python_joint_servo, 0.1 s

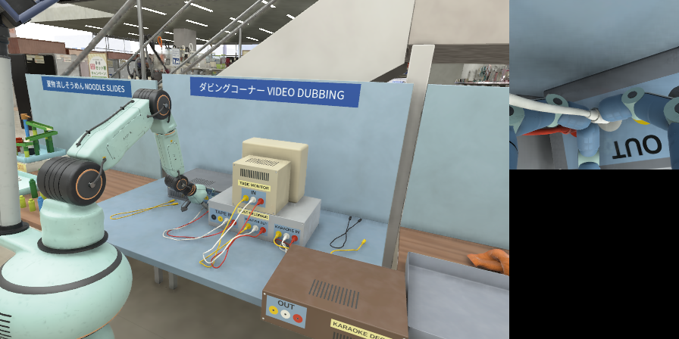R joints -5 50 109 21 -38 -52, 633 5 42, 78 -15 -61, 56 60 57, 7, tips 0 -11 131, 15 4 134, -8 -1 130. Torso joints 295. Base. Camera -498 -753 622, 87 41 -29, 43 -90 4
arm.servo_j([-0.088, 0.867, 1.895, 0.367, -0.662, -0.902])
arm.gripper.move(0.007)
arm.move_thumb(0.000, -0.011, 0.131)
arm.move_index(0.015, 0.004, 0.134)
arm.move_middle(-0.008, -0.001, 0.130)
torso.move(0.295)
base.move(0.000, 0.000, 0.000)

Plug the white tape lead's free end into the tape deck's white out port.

arm.servo_j([-0.078, 0.870, 1.901, 0.304, -0.693, -0.865])
arm.gripper.move(0.000)
arm.move_thumb(0.000, -0.005, 0.127)
arm.move_index(-0.002, -0.002, 0.123)
arm.move_middle(0.001, 0.000, 0.124)
